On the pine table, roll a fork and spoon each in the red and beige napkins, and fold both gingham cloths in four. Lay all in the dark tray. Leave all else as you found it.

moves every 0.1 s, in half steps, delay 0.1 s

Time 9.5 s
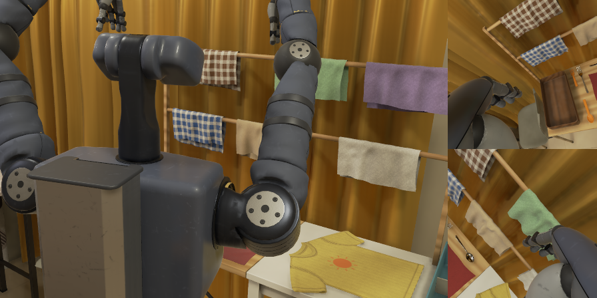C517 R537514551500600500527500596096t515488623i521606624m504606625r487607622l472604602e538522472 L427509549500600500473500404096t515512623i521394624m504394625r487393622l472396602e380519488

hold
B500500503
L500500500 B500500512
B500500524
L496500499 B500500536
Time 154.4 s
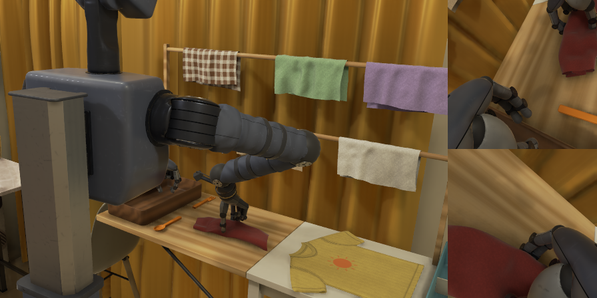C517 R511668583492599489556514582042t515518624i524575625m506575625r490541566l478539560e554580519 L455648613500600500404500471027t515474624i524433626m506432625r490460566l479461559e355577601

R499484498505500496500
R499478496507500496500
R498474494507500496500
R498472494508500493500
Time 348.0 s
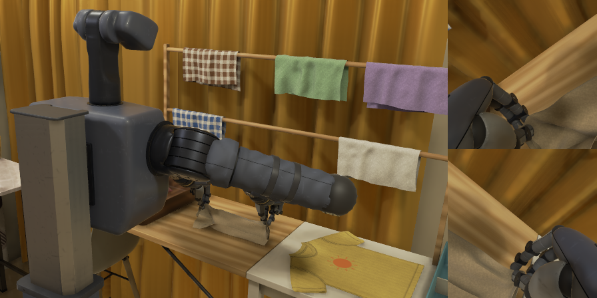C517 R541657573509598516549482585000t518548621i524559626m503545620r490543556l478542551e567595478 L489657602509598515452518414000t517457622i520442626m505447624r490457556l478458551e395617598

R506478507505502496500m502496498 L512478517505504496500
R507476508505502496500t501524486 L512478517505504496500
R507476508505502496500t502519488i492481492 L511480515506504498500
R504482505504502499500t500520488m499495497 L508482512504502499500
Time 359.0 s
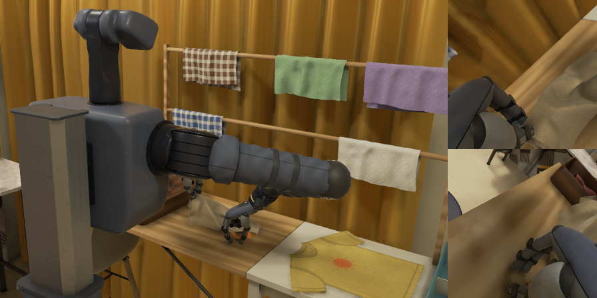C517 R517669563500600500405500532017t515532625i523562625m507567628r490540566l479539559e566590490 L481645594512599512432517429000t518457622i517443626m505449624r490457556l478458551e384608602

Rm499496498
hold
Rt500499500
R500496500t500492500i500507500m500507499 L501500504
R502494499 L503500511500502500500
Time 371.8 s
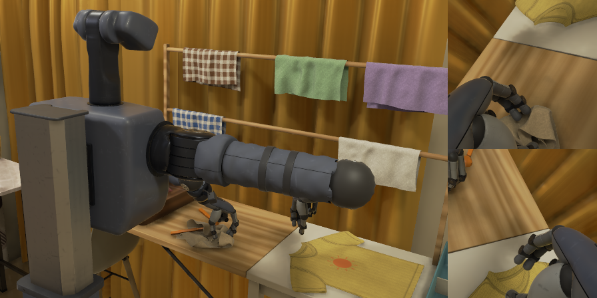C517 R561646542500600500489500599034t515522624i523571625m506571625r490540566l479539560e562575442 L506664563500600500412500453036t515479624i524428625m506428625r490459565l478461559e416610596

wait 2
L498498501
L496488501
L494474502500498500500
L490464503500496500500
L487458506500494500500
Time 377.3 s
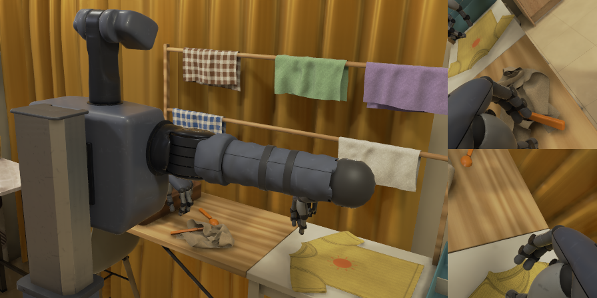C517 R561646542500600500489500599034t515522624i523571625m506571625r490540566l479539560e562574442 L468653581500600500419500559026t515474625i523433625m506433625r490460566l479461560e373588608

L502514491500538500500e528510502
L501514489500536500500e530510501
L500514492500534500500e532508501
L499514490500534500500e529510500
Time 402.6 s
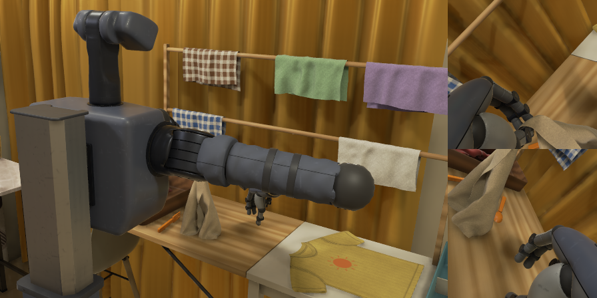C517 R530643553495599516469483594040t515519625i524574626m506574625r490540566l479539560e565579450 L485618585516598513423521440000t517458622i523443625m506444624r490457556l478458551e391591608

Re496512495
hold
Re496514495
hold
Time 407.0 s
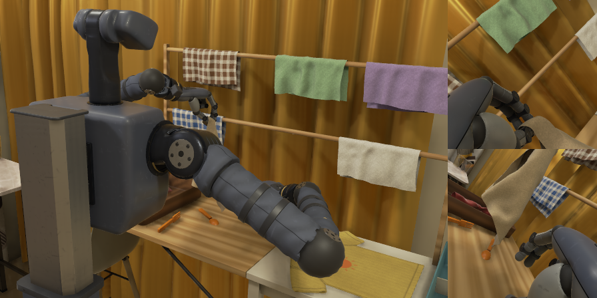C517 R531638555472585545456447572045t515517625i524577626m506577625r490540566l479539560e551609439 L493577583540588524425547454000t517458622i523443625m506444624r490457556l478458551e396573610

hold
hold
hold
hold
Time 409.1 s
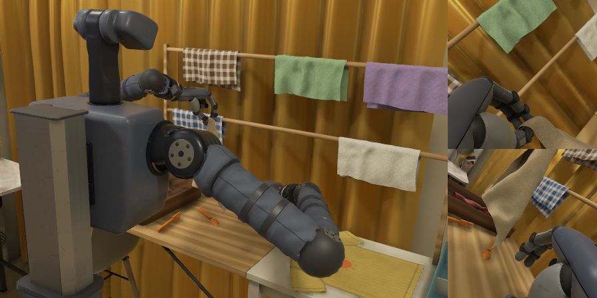C517 R531638555472585545456447572045t515517625i524577626m506577625r490540566l479539560e551609439 L493577583540588524425547454000t517458622i523443625m506444624r490457556l478458551e396573610

hold
hold
R509500495497502497500t500504500i500497500m500497500e507484494 L490504501499496504500
R519500488494506495500i500498500m500498500e511468488 L476506503496492507500
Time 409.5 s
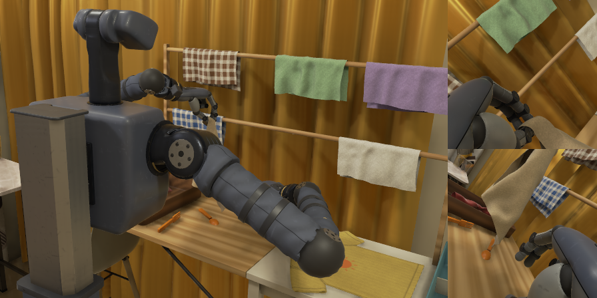C517 R531638555472585545456447572045t515517625i524577626m506577625r490540566l479539560e551609439 L493577583540588524425547454000t517458622i523443625m506444624r490457556l478458551e396573610

R530498483490510495500t501511498i500495499m500495499r500500498l500500498e512456484 L463510503493486511500
R539498478485512492500t500503500i500498500m500498500r500500499l500500499e512450484 L452514502489482514500
R544498474483512491500t500509498i500494499m500495499r500500498l500500499e511452486 L450516500489482514500
R545498476483512491500t499498500i500498500m500499500r500500501l501500501e509456487 L452518502490484516500
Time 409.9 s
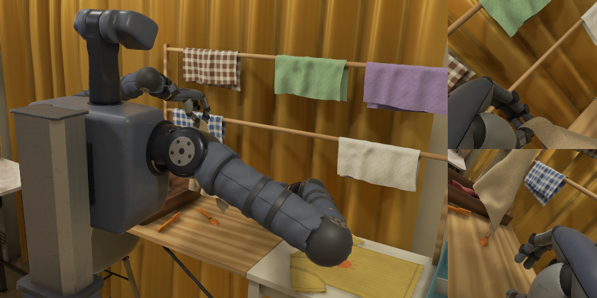C517 R538638551479589540459455579033t516525624i524573625m506573625r490540565l478539559e553600436 L485579584531592523426539445000t517458622i523443625m506444624r490457556l478458551e394571610

R544498478483512493500t500505499i500497499m500497499r500501500l501500500e506466492 L459520502488484516500
R542498481486510494500t500495501i500501500m500501500r500500501l500500501e505474494 L463522501488486514500e485482500
R543500483486508494500t500497501m500501501 L466526498487486512500e479470498
R540500482484508494500m500501501 L470528497489488512500e479470498
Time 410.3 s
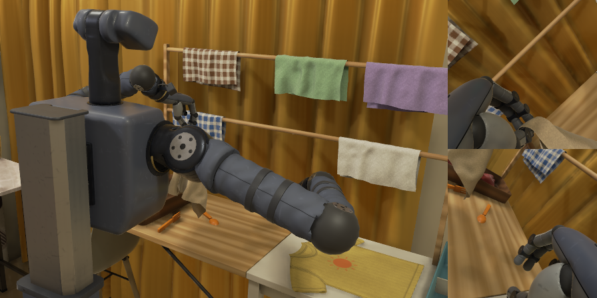C517 R548638546487594531464467587028t515526623i524570625m506570624r490540565l479539559e555593433 L475584584519597518430526433000t517458622i523443625m506444624r490457556l478458551e391569610

R539498484486510494500i500501501 L476530497491492511500e481480499
R538500487488510493500 L485534498490494509500e489494499
R534500488488508495500 L499536498493496506500
R530500489489506497500 L513538494495498504500
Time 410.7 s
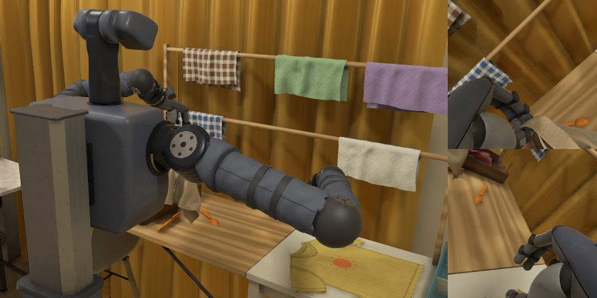C517 R557638542493598521469478593034t515523624i524572626m506571625r490540566l478539560e555590433 L469591583510599511434515427000t517458622i523443625m506444624r490457556l478458551e386565610

R528500489489506497500 L526542490497500503500
R526500490489508497500 L535544485
R524500491491508497500 L542544481499500502500
R524498491493506498500 L547546482497500503500
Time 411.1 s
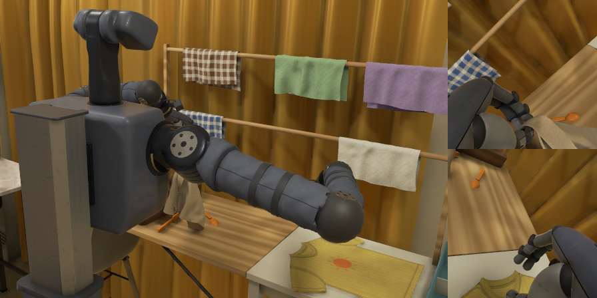C517 R564638539496599513474487596034t515523624i524572626m506571625r490540566l478539560e556588434 L474600581507599508434511426000t517458622i523443625m506444624r490457556l478458551e393570610

R524498491493506498500 L549548481
R522500491493506498500 L547548482498500501500
R523500493493506498500 L543546485
R523498493493504498500 L542546487498502501500
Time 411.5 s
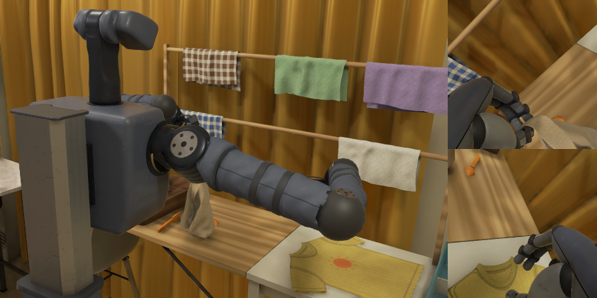C517 R569638537498600507479492597034t515523624i524572626m506571625r490540566l478539560e557587434 L485611577505600506434508426000t517458622i523443625m506444624r490457556l478458551e405575609

R522498491493504498500 L545546489e536516489
R522500491494506500500 L547546490498502501500e538518487
R523500493496506499500 L547546490498502501500e537524485
R521500494496504499500 L547548490498504501500
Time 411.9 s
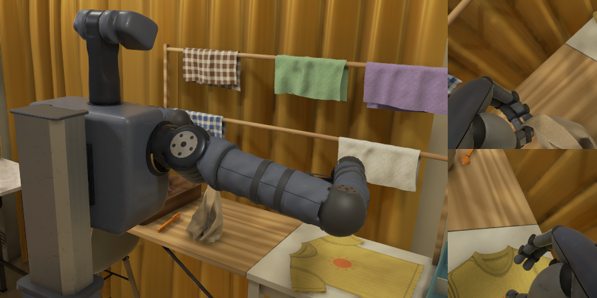C517 R575638535499600502482497598034t515523624i524572626m506571625r490540566l478539560e558585435 L495621574504600505433506426000t517458622i523443625m506444624r490457556l478458551e414580606

R519500494 L547546490
R517500495498504499500 L545548491500502500500e533536479
R515500495 L547548490498502501500e533538478
R516500497500504500500 L547548490498502501500
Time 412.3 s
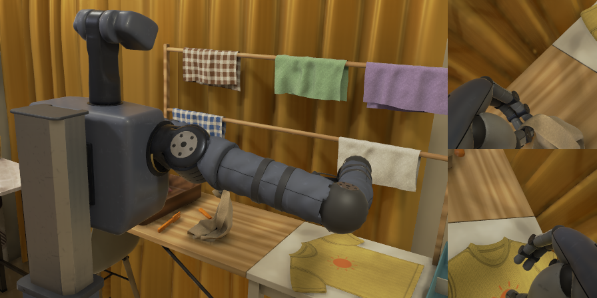C517 R579638533500600500485500599034t515523624i524572626m506571625r490540566l478539560e558584436 L505632572503600504431505428000t517458622i523443625m506444624r490457556l478458551e422587602

R516498499 L548548492498502501500
R514500498500502500500 L548548492498502501500
R512500498500502500500 L548548492500502500500e529546466
R510500499500502500500 L548546492500502500500e527548465
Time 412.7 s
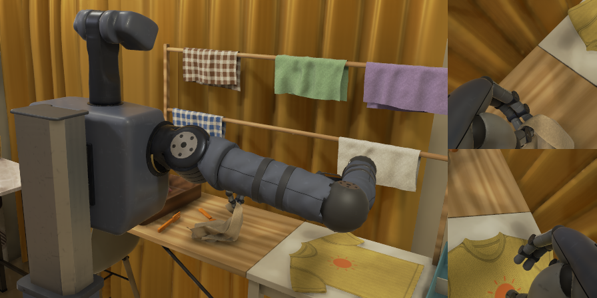C517 R583638533500600500487500599034t515523624i524572626m506571625r490540566l478539560e559584436 L516643570502600502430503429000t517458622i523443625m506444624r490457556l478458551e429593596

R508500500500502500500 L544546493498504501500
R508500498 L540544494
R506498498 L541544496500502500500
R503500497 L541546496498504501500e524528463
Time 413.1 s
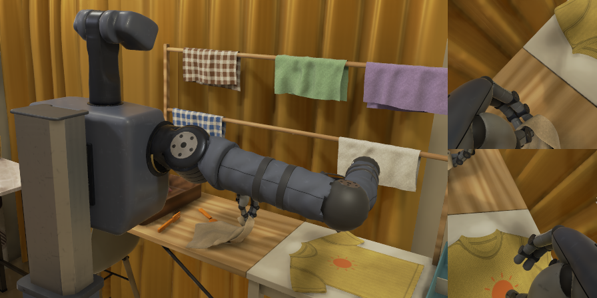C517 R585638533500600500489500599034t515523624i524572626m506571625r490540566l478539560e559583437 L526654568501600501428501430000t517458622i523443625m506444624r490457556l478458551e436601588

R503500497 L538544495498504501500
R503500497 L536540495
L529532498500502500500
R502500499 L518522499e508518479
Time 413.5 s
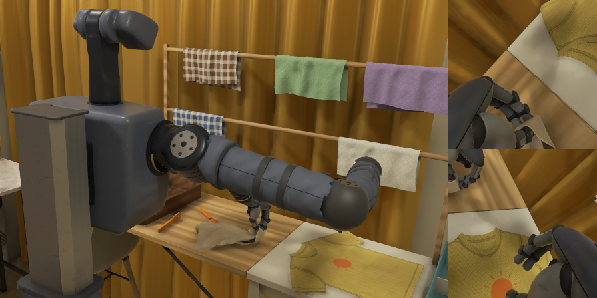C517 R586638532500600500489500599034t515523624i524572626m506571625r490540566l478539560e559583437 L535663567500600500427500432000t517458622i523443625m506444624r490457556l478458551e442606580

L508510500
L500502500
hold
hold
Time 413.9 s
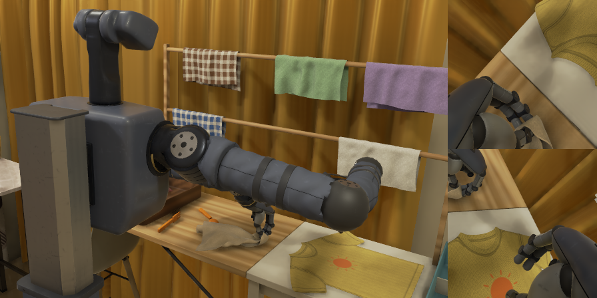C517 R586638532500600500489500599034t515523624i524572626m506571625r490540566l478539560e559583437 L538666567500600500426500432000t517458622i523443625m506444624r490457556l478458551e443608577

Rt500501500i500499500m500499500
Lt500493497i499504498m500502498r500501502l500500501
R498498501 L500502500t499508501i500494500m501493500r500501504l501502505
Lt498518502i500488500m501486501r500504507
Lt498521503i501486501m501486502r500502508l501502506
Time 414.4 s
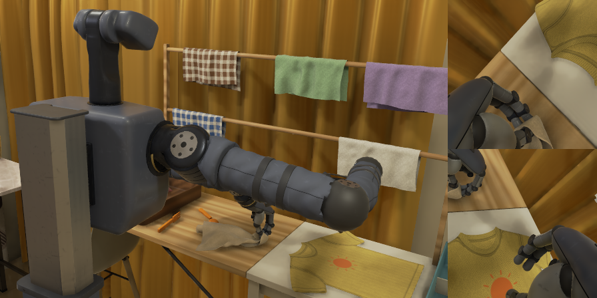C517 R586638532500600500489500599032t515523624i524571626m506570625r490540566l478539560e559583437 L538667567500600500426500432000t517458622i523442624m506443624r490458558l478459553e443609577

Lt499514502i500491501m500491501r500501505l500501504
Lr500499503l500500503
Lt500501500
Lr500500501
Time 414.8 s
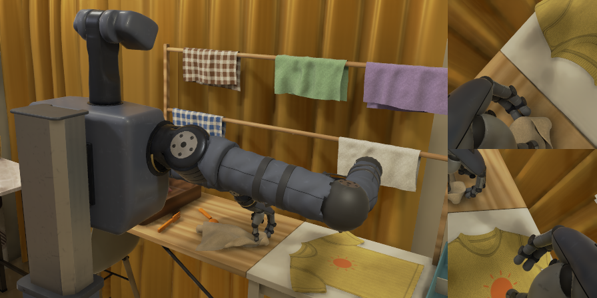C517 R586638532500600500489500599032t515524624i524571626m506570625r490540566l478539560e559583437 L538667567500600500426500432033t515477625i523429626m506430625r490460565l479461559e443609577

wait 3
R498500501
R496500501 L500502500
R497500503
R497500503 L498502501
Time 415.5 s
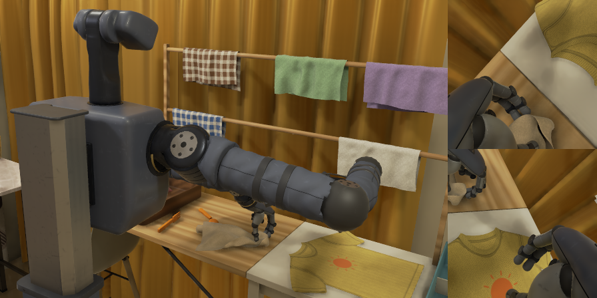C517 R586638532500600500489500599032t515524624i524571626m506570625r490540566l478539560e559583437 L538667567500600500426500432033t515477625i523429626m506429625r490460566l479461559e443609577

R497500503 L498498501
R495500504 L494486502
R493498504500502500500 L490472503
R489498505 L483460505
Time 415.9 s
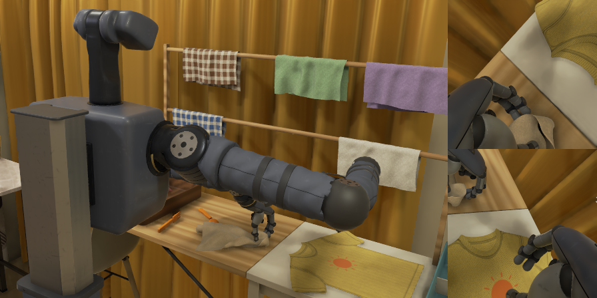C517 R585638533500600500489500599032t515524624i524571626m506570625r490540566l478539560e559583437 L537666567500600500426500433033t515477625i523429626m506429625r490460566l479461559e443608578

R486498508500504500500 L477454507
R481500512500504500500 L467456510
R476500516500504500500 L455462511e466484540
R467502522500506500500 L441464514e455484545
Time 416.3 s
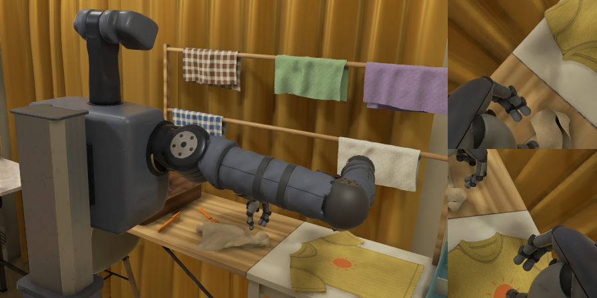C517 R582638535500600500491500600032t515524624i524571626m506570625r490540566l478539560e559583437 L532657569500600500426500432033t515477625i523429626m506429625r490460566l479461559e438606584

R458502527500508500500 L432464516e447490545
R453502531500508500500 L422466519e439492546
R451502532500508500500 L418472520e432492546
R450502534500510500500 L418480520e431494540
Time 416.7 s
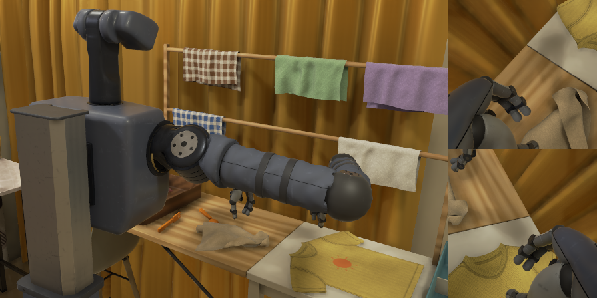C517 R573639540499600500497500600032t515524624i524571626m506570625r490540566l478539560e561579440 L517649572500600500426500432033t515477625i523429626m506429625r490460566l479461559e427603594

R450506534500510500500 L420488520e429496534
R446508535502512499500 L420494520e424496531
R443512538502514499500e518452551 L418498520
R439516541500516500500e518452568 L415500524
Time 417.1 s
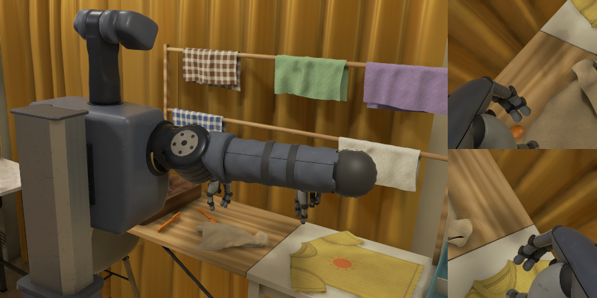C517 R562640548500600500505500600032t515524624i524571626m506570625r490540566l478539560e564569447 L499645577500600500426501432033t515477625i523429626m506429625r490460566l479461559e411602601

R434520543500518500500e516452587 L413502524
R436520542500518500500e513458590 L417502523
R443518538500516500500e508468588 L427500520
R457516530502512501500e502476575 L446500514
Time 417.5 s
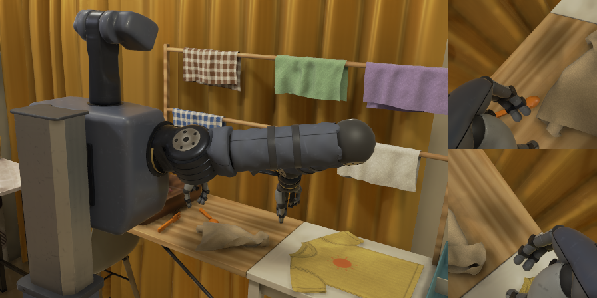C517 R548644557500600499517501599032t515524624i524571626m506570625r490540566l478539560e568559466 L481645582500600500426500432033t515477625i523429626m506429625r490460566l479461559e392601606

R472512519502508501500e499484551 L466500510
R488506508e499492523 L485500505
R498500501500502500500
R502498499
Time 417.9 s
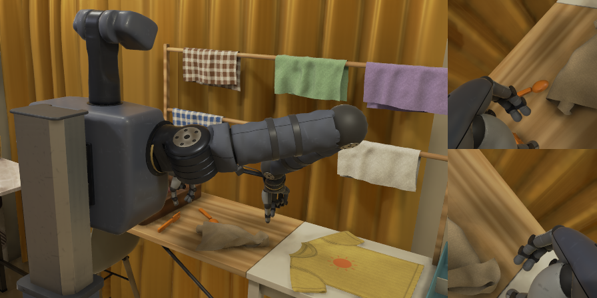C517 R541647562500600500523500597032t515524624i524571626m506570625r490540566l478539560e568555478 L472646584500600500426500432033t515477625i523429626m506429625r490460566l479461559e382600606

hold
L499500498500502500500
L503500491500508500500
L509502481500512500500
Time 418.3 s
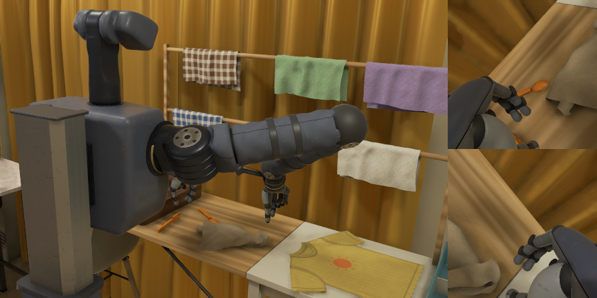C517 R541647562500600500523500597032t515524624i524571626m506570625r490540566l478539560e568555478 L472646584500600500426500433033t515477625i523429626m506429625r490460566l479461559e382600606

L517506466500520500500
L520508454500528500500
L521510452500530500500
L523510453500528500500
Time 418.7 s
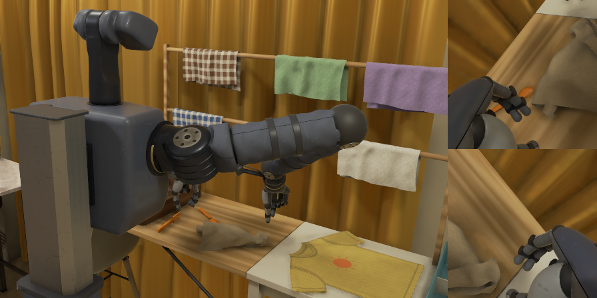C517 R541647562500600500523500597032t515524624i524571626m506570625r490540566l478539560e568555478 L475647577500600500417500445033t515477625i523429626m506429625r490460566l479461559e385601606

L525512457499526498500
L523516460498524499500
L522518462498522501500
L523518464500520500500e528504496
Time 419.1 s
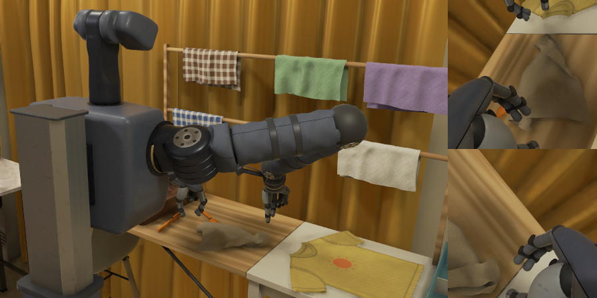C517 R541647562500600500523500597032t515524624i524571626m506570625r490540566l478539560e568555478 L481650567500600500407500463033t515477625i523429626m506429625r490460566l479461559e391603605

L518514470500516500500
L511510482500510500500
L505506490
L501500498499502498500
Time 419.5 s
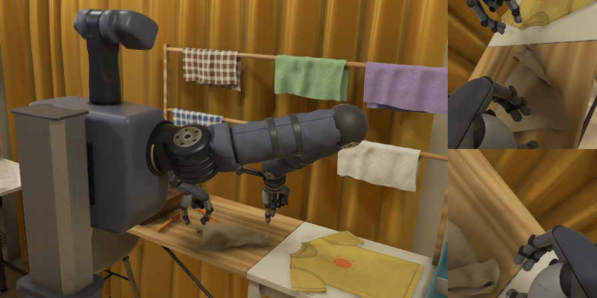C517 R541647562500600500523500597032t515524624i524571626m506570625r490540566l478539560e568555478 L485653561499600500403499475033t515477625i523429626m506429625r490460566l479461559e396604604

hold
L500500500500500500500
L500500500
R502500499
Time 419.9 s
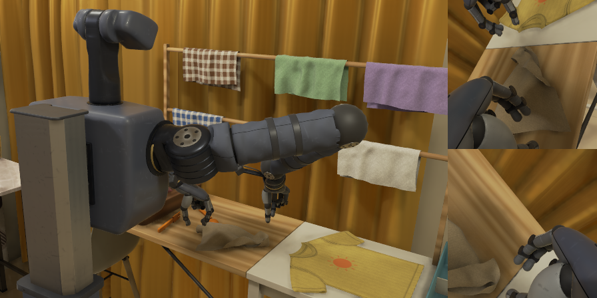C517 R541647562500600500523500597032t515524624i524571626m506570625r490540566l478539560e568555478 L485653560500600500403500476033t515477625i523429626m506429625r490460566l479461559e396604604

R508498498500502500500
R515496493501504498500
R522494489501504496500e498496486
R528494487499506496500e497490484
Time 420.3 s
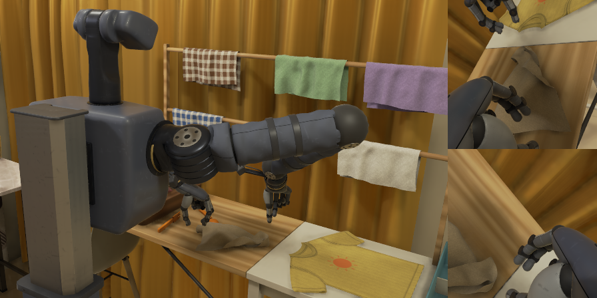C517 R543646561501600500525500597032t515524624i524571626m506570625r490540566l478539560e568555476 L485653560500600500403500476033t515477625i523429626m506429625r490460566l479461559e396604604

R533492486499508496500e497492478
R538492480500510494500e498492471
R543490477500510494500e496492468
R546490473500510494500e495494464
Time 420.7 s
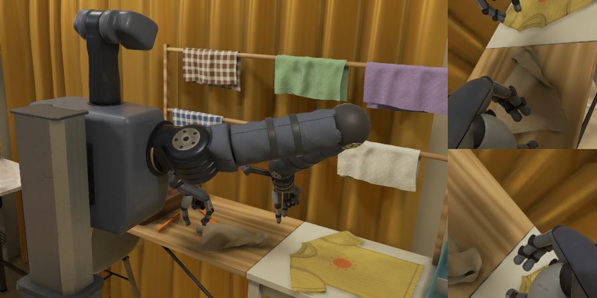C517 R551645558504600500530499595032t515524624i524571626m506570625r490540566l478539560e567553471 L485653560500600500403500476033t515477625i523429626m506429625r490460566l479461559e396604604

R548490471501512496500e494498460
R546492467501514496500e494500458
R546494465501514496500e492504461
R541496464499514498500e492508454
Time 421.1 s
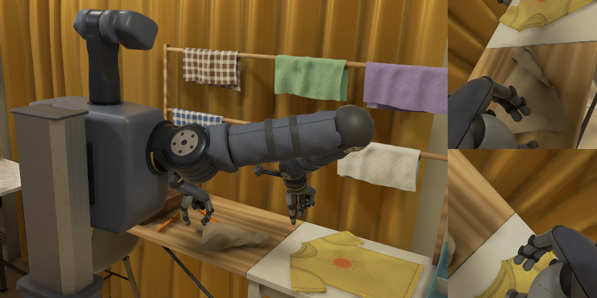C517 R561643551508600500539497592032t515524624i524571626m506570625r490540566l478539560e566553462 L485653560500600500403500476033t515477625i523429626m506429625r490460566l479461559e396604604

R537498464500514500500e491514457
R534502467502514499500
R526508469502512501500
R519512471501510504500e493528462
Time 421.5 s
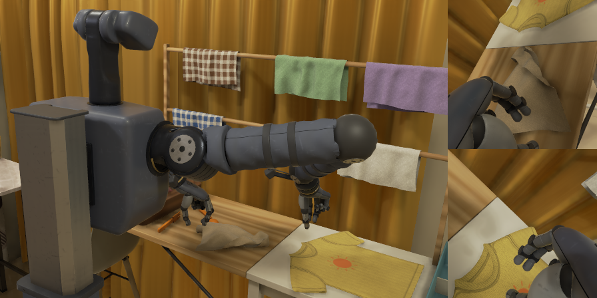C517 R570642544508600500549495587032t515524624i524571626m506570625r490540566l478539560e564556452 L485653560500600500403500476033t515477625i523429626m506429625r490460566l479461559e396604604

R512514478501510504500e494536466
R506518484502508506500e494542475
R498522492502504506500e496546480
R489522499502502508500e497544484
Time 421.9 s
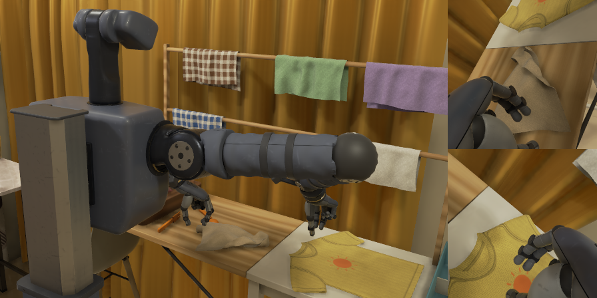C517 R573646539505600502555496583032t515524624i524571626m506570625r490540566l478539560e563564444 L485653560500600500403500476033t515477625i523429626m506429625r490460566l479461559e396604604

R483522507502500508500e500546492
R477522515502498508500
R471524521502494508500
R466520527502492508500e504544513
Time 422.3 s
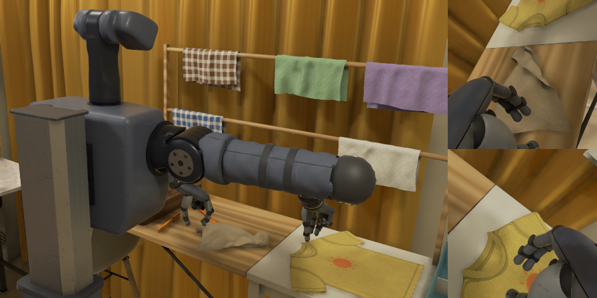C517 R569651540499600504555498583032t515524624i524571626m506570625r490540566l478539560e562574443 L485653560500600500403500475033t515477625i523429626m506429625r490460566l479461559e396605604

R464518534502490508500e507536523
R462512539502488506500e509532529
R458510540501486504500e508532533
R458508540501484502500e509526535
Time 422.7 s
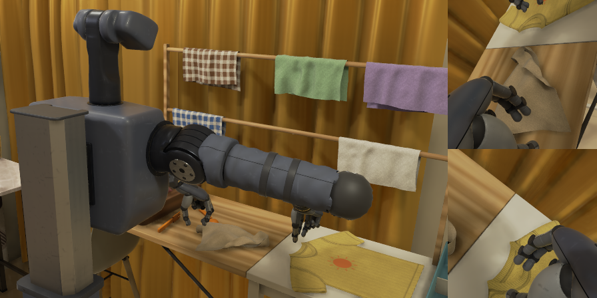C517 R561655547493600505549499587032t515524624i524571626m506570625r490540566l478539560e564583447 L485653560500600500403500476033t515477625i523429626m506429625r490460566l479461559e396604604

R460506539501484502500e509520537
R463502538500484500500e510512539
R465498536499484498500e508512539
R466496533499484496500e508506539
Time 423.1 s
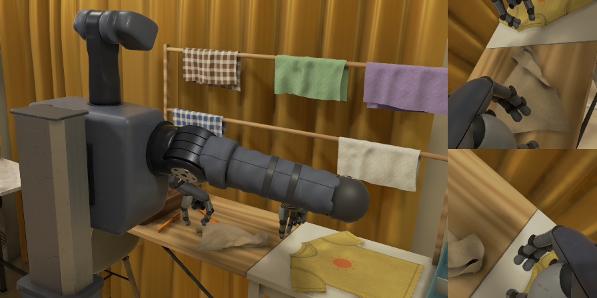C517 R552656556492600503537500593032t515524624i524571626m506570625r490540566l478539560e566588455 L485653560500600500403500475033t515477625i523429626m506429625r490460566l479461559e396604604

R469498528499484496500e509498535
R475496526499486496500e506500534
R478496523499488496500e505498532
R481494520501488496500e504494528
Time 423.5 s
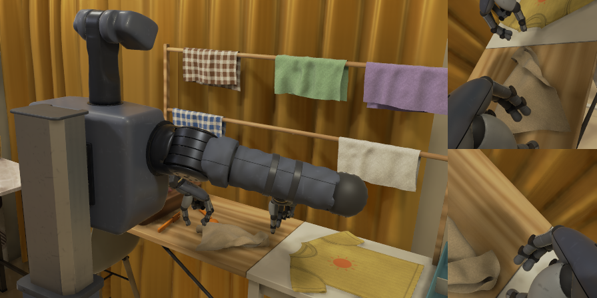C517 R545656563494600502526500596032t515524624i524571626m506570625r490540566l478539560e567588464 L485653560500600500403500476033t515477625i523429626m506429625r490460566l479461559e396604604

R484494517500490494500e505490524
R488496514498492494500e504492522
R489496512499492496500e503496516
R492496507499494498500e502494512
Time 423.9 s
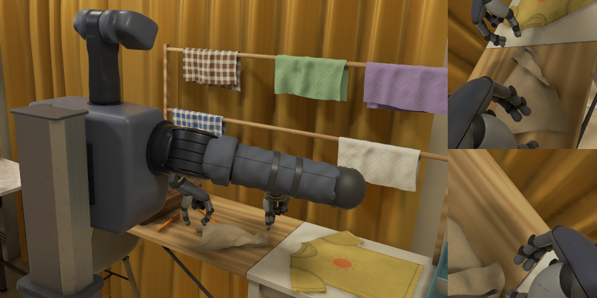C517 R542655567498600501519500598032t515524624i524571626m506570625r490540566l478539560e568587469 L485653560500600500403500476033t515477625i523429626m506429625r490460566l479461559e396604604

R495496506499496498500
hold
hold
hold
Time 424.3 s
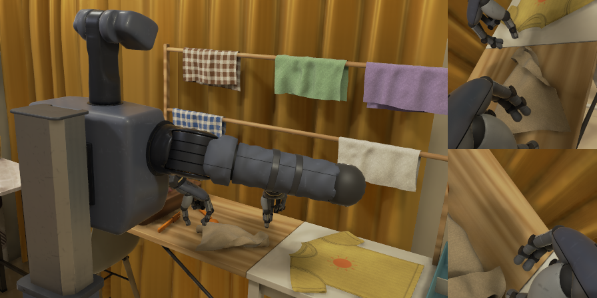C517 R541654568500600500515500599032t515524624i524571626m506570625r490540566l478539560e568586471 L485653560500600500403500476033t515477625i523429626m506429625r490460566l479461559e396604604

R500500500500498500500
R500500500500494500500
R500500500500488500500
R498500501500484500500 L502502499
R500500500500480500500 L502502499500498500500
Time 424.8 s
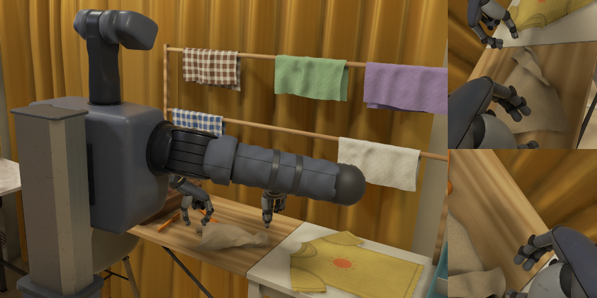C517 R541654568500600500510500599032t515524624i524571626m506570625r490540566l478539560e568586471 L485653560500600500403500476033t515477625i523429626m506429625r490460566l479461559e396604604

R500500500500474500500 L501502498
R498500501500470500500 L503500497
R499500502500468500500
R499502502500466500500 L502502499500498500500
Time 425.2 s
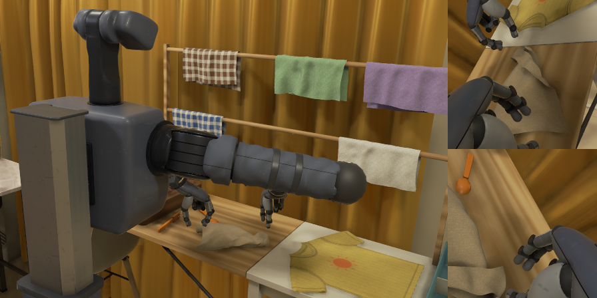C517 R541654568500600500491500600032t515524624i524571626m506570625r490540566l478539560e569584471 L485653560500600500403500475033t515477625i523429626m506429625r490460566l479461559e397605603

R499500502500466500500 L502504499
R499500502500464500500 L504504499
R498500501500462500500 L504502499500498500500
R499500502500462500500 L503502497
